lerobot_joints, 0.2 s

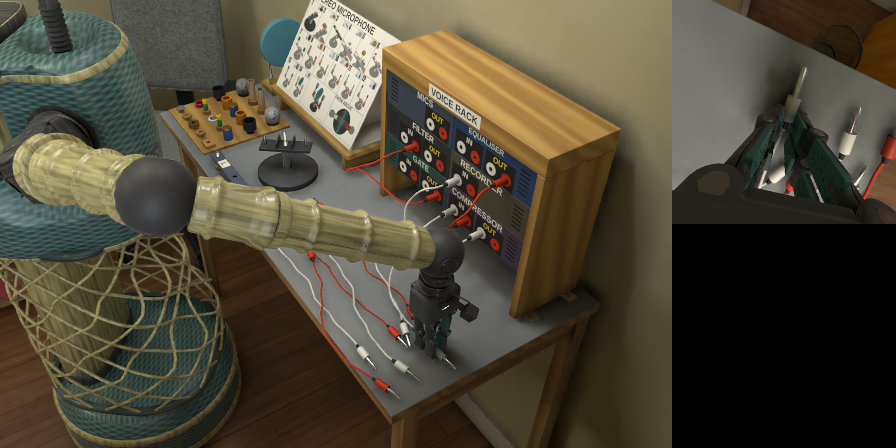R joints 119 37 36 82 -60 -62 71, 863 -360 819, 0 -2 -100, -70 -71 1, 13. Torso joints 529. Camera 834 -1209 1827, -13 75 -65, 99 15 -3
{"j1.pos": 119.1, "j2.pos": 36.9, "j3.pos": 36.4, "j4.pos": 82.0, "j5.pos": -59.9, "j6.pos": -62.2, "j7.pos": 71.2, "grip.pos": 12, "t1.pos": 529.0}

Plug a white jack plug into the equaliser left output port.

{"j1.pos": 121.2, "j2.pos": 37.4, "j3.pos": 35.9, "j4.pos": 83.5, "j5.pos": -59.6, "j6.pos": -63.0, "j7.pos": 71.6, "grip.pos": 0, "t1.pos": 529.2}
